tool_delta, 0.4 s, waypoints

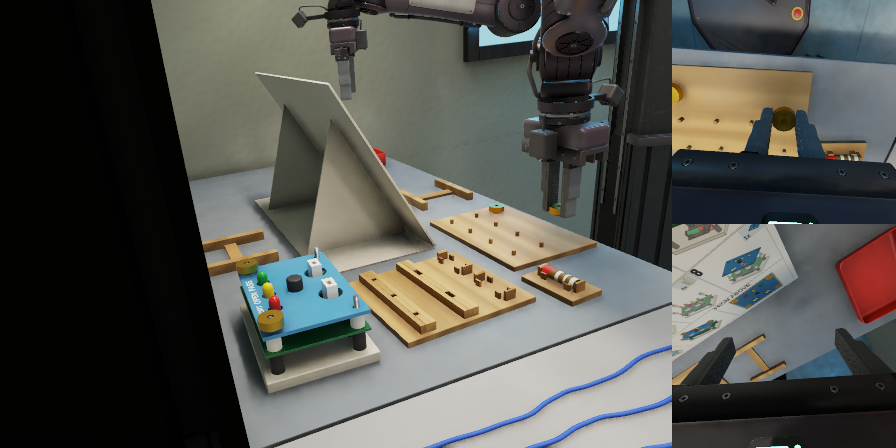R 16 110 1053, 0 100 0, 10 0 99, 110. L 299 259 678, 2 100 0, 35 0 -94, 24. Base. Camera 322, -3 36 93, 100 9 0

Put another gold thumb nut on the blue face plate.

R501500500 L425498494502503418476 B500500500
